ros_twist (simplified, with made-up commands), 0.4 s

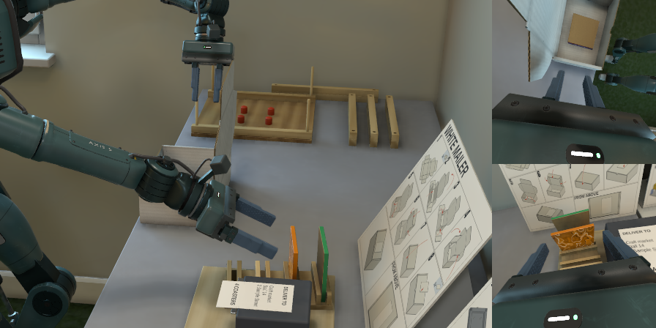R 700 -345 922, 88 9 -46, 10 -99 1, 104. L 517 167 982, 0 -41 -91, -100 0 0, 36. Base. Camera 779 -1554 1575, -9 91 -40, 99 11 2

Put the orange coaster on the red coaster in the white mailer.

right_twist: {linear: {x: 0.088, y: 0.009, z: -0.051}, angular: {x: 0.01, y: 0.00, z: 0.07}}
right_gripper: {position: 0.110}
left_twist: {linear: {x: 0.000, y: 0.000, z: 0.000}, angular: {x: 0.00, y: 0.00, z: 0.00}}
left_gripper: {position: 0.036}
cmd_vel: {linear: {x: 0.000, y: 0.000}, angular: {z: 0.000}}
